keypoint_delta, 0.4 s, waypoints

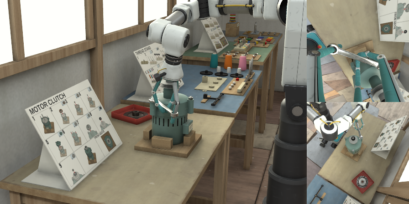R 47 500 1511, -11 96 26, -36 -28 89, 38, tips 0 -65 200, 6 2 199, -4 2 199. Base. Camera 696, 0 29 96, 100 -1 0

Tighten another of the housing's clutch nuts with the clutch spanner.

R430500488508496516560504495t500500500i496500499m506500498 B500500500
